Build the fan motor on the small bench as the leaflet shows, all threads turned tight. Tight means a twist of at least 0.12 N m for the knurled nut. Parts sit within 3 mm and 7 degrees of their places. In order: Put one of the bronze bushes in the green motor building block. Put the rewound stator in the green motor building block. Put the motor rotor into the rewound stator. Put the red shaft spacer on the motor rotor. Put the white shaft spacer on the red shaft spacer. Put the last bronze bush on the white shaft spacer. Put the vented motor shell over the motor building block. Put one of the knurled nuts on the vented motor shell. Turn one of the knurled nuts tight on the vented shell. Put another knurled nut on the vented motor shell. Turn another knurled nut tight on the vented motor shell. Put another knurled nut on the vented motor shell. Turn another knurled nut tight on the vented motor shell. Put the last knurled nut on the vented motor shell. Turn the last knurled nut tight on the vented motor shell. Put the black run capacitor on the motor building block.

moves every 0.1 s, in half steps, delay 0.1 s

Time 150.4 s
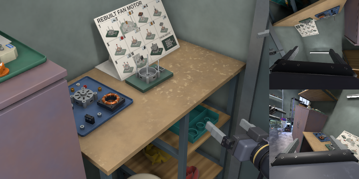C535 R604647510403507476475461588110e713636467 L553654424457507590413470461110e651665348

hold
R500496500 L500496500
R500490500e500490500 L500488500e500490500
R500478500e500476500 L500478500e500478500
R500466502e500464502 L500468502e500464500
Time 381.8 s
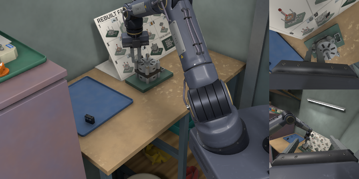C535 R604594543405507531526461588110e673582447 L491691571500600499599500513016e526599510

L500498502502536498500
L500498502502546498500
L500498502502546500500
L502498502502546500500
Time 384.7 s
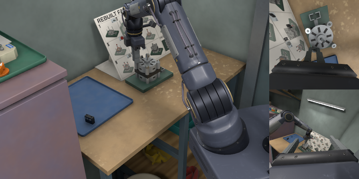C535 R604594543405507531526461588110e673582447 L491691571500600500537500407016e517598505

L500498498500504500500
hold
hold
L500498498500512500500
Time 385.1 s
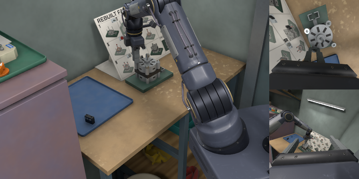C535 R604594543405507531526461588110e673582447 L491691571500600499533499406016e517598505

L500498498500522500500
L502498498500518500500
hold
hold
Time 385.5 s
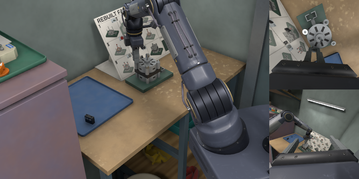C535 R604594543405507531526461588110e673582447 L491691571500600499524499403016e516598505

L500498498500512500500
L500498498500522500500
L500498498500522500500
L502498498500516500510
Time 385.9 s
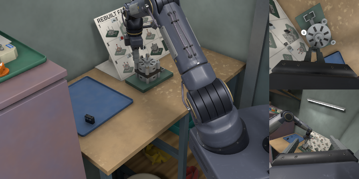C535 R604594543405507531526461588110e673582447 L491691571500600499517499401016e515598505

L502498498500510500509
hold
hold
hold
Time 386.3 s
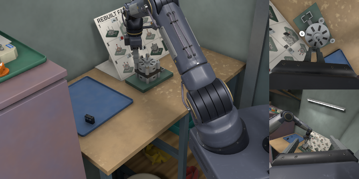C535 R604594543405507531526461588110e673582447 L491691571500600499510499400020e515599505

hold
L498498498500492500500
L498498498500454500500
L500498498502412500500
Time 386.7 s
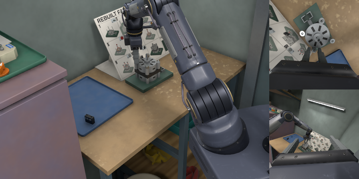C535 R604594543405507531526461588110e673582447 L491690571500600499514499401025e515599505

L502498498502390500500
L501496496500392500500
L499486496500426500500
L493474495504464499506
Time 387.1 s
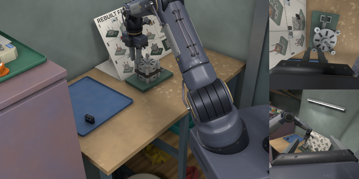C535 R604594543405507531526461588110e673582447 L491690571500600500576500435025e519598506

L474472486508480499500
L451480476512478498500
L434496467516472499500
L425506465518468499500
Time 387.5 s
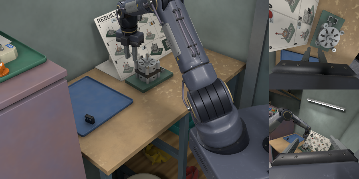C535 R604594543405507531526461588110e673582447 L484686568500600506586503450031e518595502

L425512463518468499500
L421514463518466499500
L423516463518466499500
L421516463518466499500
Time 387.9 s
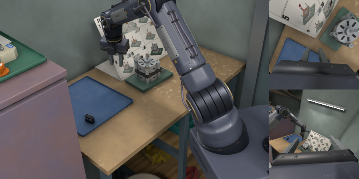C535 R604594543405507531526461588110e673582447 L468689561498598519596507472031e511593495

L421516461516468499500
L419516461514468498500e472510483
L419516461514466500500
L419516461514466500500
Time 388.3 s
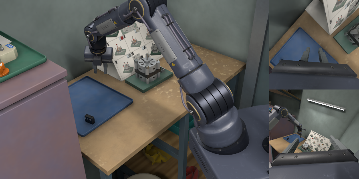C535 R604594543405507531526461588110e673582447 L451692553494595529600508496031e504594491

L420516459512466498500
L418516458512464498500
L416516458512464498500
L416518456510464500500
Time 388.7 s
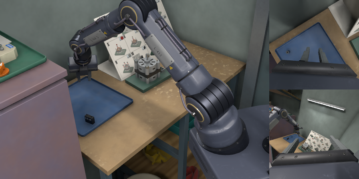C535 R604594543405507531526461588110e673582447 L434696545487593535597506522031e497598488

L416516456509464497500
L418516456509464497500
L418516456508464499500
L427514460506468499500
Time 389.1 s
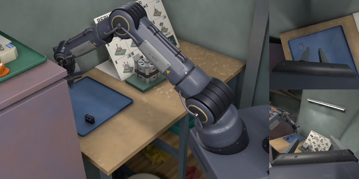C535 R604594543405507531526461588110e673582447 L417700537479591537588502547031e490605486

L442510468504476499500
L461508477502482500500
L482502489
hold
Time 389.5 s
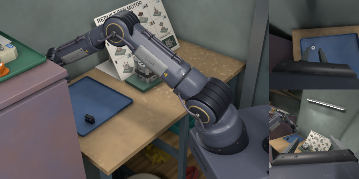C535 R603594543405507531526461588110e673582447 L406703531474590535580500560031e485611486

hold
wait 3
L504496501
hold
L502496498
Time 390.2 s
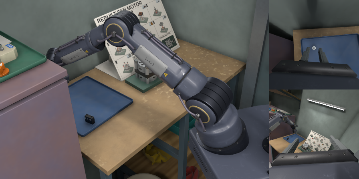C535 R604594543405507531526461588110e673582447 L405703531473590535580500560031e485611486

hold
hold
L500498502500494500500
L497498506500488500500
L494502509502482500500
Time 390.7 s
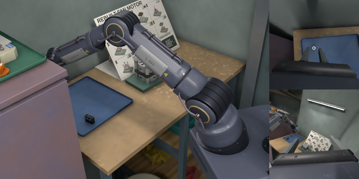C535 R604594543405507531526461588110e673582447 L405702531473590535579500561031e485611486

L492506509502478500500
L493514507500480500500
L495522505500486500500
L498530502500492500500
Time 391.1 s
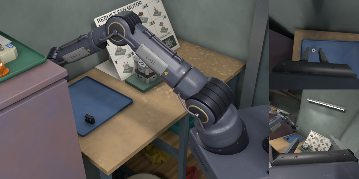C535 R604594543405507531526461588110e673582447 L404704533469590531570500572031e486613490

L500536498
L502530498
L502524498
L502512498
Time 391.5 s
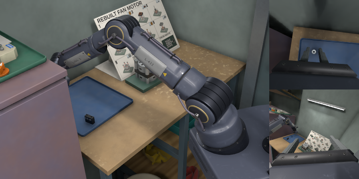C535 R604594543405507531526461588110e673582447 L403711533468590530567500574031e484617492

L502504498
hold
L502496498500500500478
hold
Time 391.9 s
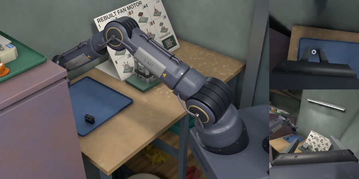C535 R604594543405507531526461588110e673582447 L403713533468590530567500574031e484618492

hold
hold
hold
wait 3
L506482501500502500500e509492506
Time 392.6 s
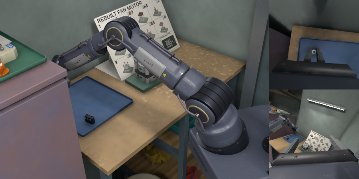C535 R604594543405507531526461588110e673582447 L403713533468590530567499574016e484618492

L514464502500504500500
L543450511500506500500
L572450516500510500500
L595456526500512500500
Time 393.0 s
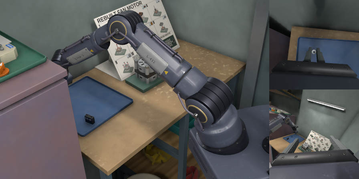C535 R603594543405507531526461588110e673582447 L408706535469590531570499572016e487613492

L603464527500514500500
L607468529500514500500
L605468529500514500500
L602466531500514500500
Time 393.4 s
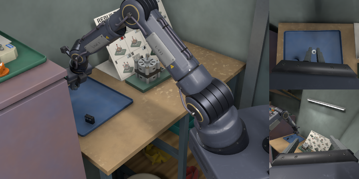C535 R604594543405507531526461588110e673582447 L429699541472590534576500565016e498599490

L602466531500514500500
L602464533500514500500
L604462535500512500500
L602462535498512498500
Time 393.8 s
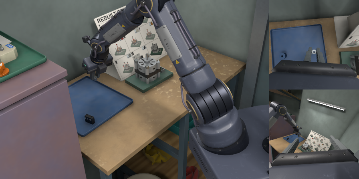C535 R604594543405507531526461588110e673582447 L450692548475590537582500557016e510590488

L602462535498514498500e561470496
L602462535500514500500e562472494
L600464534500514500500e558476491
L601464537500514500500e556478491
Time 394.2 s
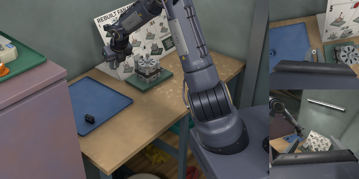C535 R604594543405507531526461588110e673582447 L471685555478590538587500549016e522583487

L601464537500514500500e554482493
L602468535500514500500e554486493
L602472535500514500500
L603478537500514500500
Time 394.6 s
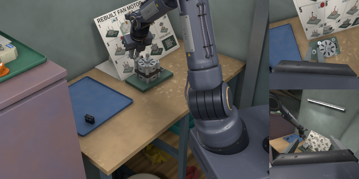C535 R604594543405507531526461588110e673582447 L492678563482590540592500540016e534579485

L599486536500512500500
L592506533500512500500
L571526524500510500500
L542538513500508498500
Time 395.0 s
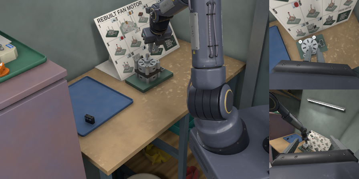C535 R604594543405507531526461588110e673582447 L511677570485590541595501532016e543579486

L517538505
L500524498
hold
hold
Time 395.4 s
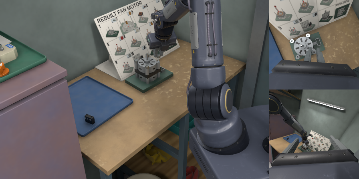C535 R604594543405507531526461588110e673582447 L515684571487590542595500530016e544581490

L500498498
hold
hold
L498498498
L498500498
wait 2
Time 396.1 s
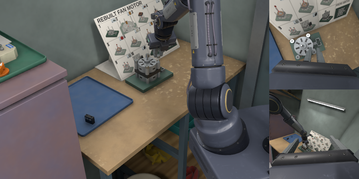C535 R604594543405507531526461588110e673582447 L515684572487590542595500530016e544581491

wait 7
L498500500
L498502500
L500506500
L500508498
L500510498
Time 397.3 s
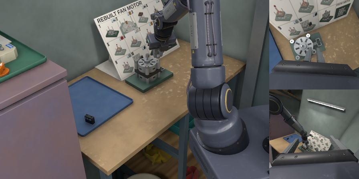C535 R604594543405507531526461588110e673582447 L515685572487590542595500530016e544582491

L500510498
L500510498
L500508498
L500508498
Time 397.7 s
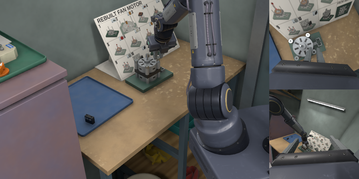C535 R604594543405507531526461588110e673582447 L515687572487590542595500530016e543582493

L500508498
L498510498
L498508498
L500498498
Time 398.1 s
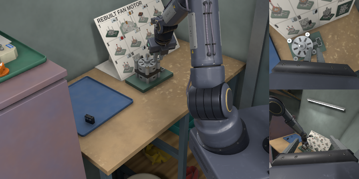C535 R604594543405507531526461588110e673582447 L515689572487590542595500530016e543583494

hold
hold
hold
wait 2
L498498498500500500510
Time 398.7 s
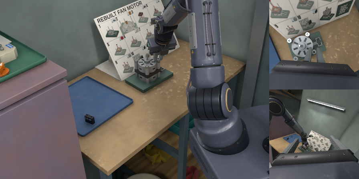C535 R604594543405507531526461588110e673582447 L515689572487590542595500530016e543583494

L498498498502500500509
hold
hold
L500498498498500500500
L500500498490500498500
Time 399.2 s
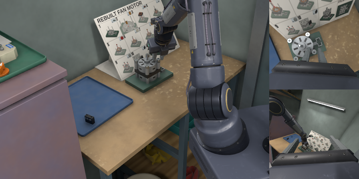C535 R604594543405507531526461588110e673582447 L515689572487590542595500530025e543583494

L500502498479500494500
L501504496471500491500
L501502496469500491500
L501502494469500491500
